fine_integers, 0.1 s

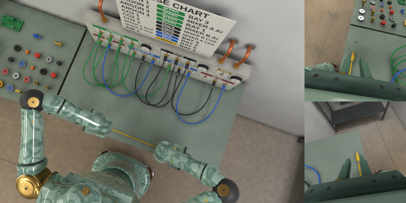R 369 -324 912, 1 -64 -77, -100 -1 0, 28. L 375 226 919, 1 65 -76, 100 -2 0, 26. Base. Camera 404 -121 2072, 15 5 -99, 36 -93 0
36913,-32390,91153,18324,-18062,6669,2757,37512,22646,91905,-18353,-17924,-6699,2554,0,0,0

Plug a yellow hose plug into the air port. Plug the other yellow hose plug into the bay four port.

36667,-33264,88405,18146,-18198,6598,2757,37266,23170,88364,-18247,-18068,-6601,2554,-19,3,0
